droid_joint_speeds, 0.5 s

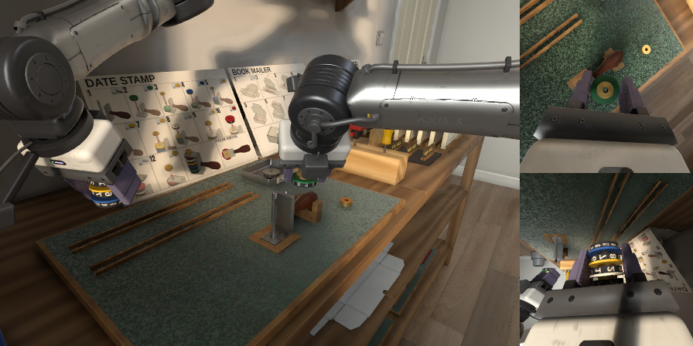R joints 63 14 -84 44 75 -104 4, 561 -201 979, -49 -25 -84, 46 -89 0, 46. L joints 42 18 -82 96 81 -69 112, 303 -67 966, -47 -44 -76, -69 73 0, 45. Torso joints 550. Base. Camera 719 208 1157, -69 -62 -37, -67 74 1

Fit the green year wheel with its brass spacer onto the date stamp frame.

[0.00, 0.00, 0.00, 0.00, 0.00, 0.00, 0.00, 0.60, 0.11, -0.16, -0.05, -0.24, 0.18, -0.23, -0.40, 0.61, 0.000, 0.000, 0.000, 0.000]
